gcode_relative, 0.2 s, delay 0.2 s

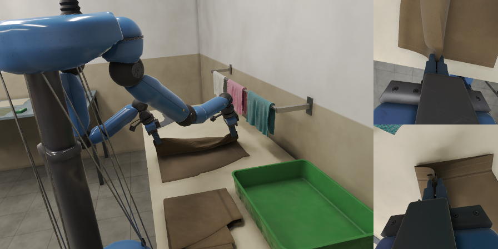R 735 -169 87, 30 0 -95, -55 -82 -17, 8. L 371 44 120, 30 -10 -95, -56 -82 -9, 7. Base. Camera -419 -1001 702, 65 67 -36, 70 -71 -7

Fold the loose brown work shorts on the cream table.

T1 G91 G1 X5.7 Y8.5 Z-0.5 A0.0 B0.0 C0.0 S4.7
T2 G91 G1 X0.0 Y0.0 Z0.0 A0.0 B0.0 C0.0 S7.7
M100 (base) -6.3 -8.5 0.0
